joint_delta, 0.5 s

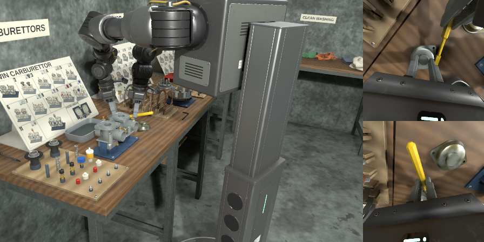R joints 80 -2 -111 78 -60 -9 117, 509 25 889, 8 12 -99, -80 60 1, 13. L joints 85 2 -128 55 -49 28 25, 593 81 886, -13 -18 -97, -79 61 -1, 27. Torso joints 851. Base. Camera -513 842 1428, 61 -68 -40, -73 -68 6

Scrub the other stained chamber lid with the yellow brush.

R495470498439497519483487 L499497498497498502500473 B500500500
